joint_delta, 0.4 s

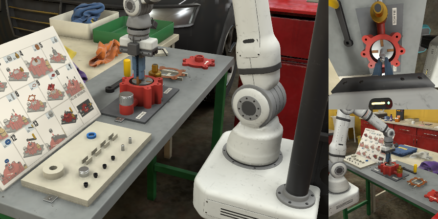R joints 14 8 119 0 53 76, 460 -96 85, 0 1 -100, -100 0 0, 7. Torso joints 441. Camera -94 989 558, 35 -83 -44, -92 -40 1

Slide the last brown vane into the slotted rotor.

R500509509500481500493
